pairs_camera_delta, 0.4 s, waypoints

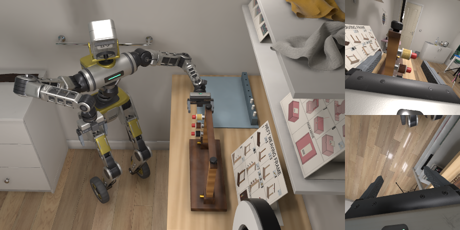R -364 103 1598, 0 73 68, 79 -42 45, 110. L 147 -24 1773, -2 68 -73, -100 -1 2, 108. Base. Camera 1437, 0 -73 -68

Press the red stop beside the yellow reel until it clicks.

R: position x=+0 y=+0 z=+0 | L: position x=+0 y=+21 z=-24 rotation rx=+0.0 ry=+0.0 rz=-0.1 | base forward=+0 left=+0 turn_left=+0.0
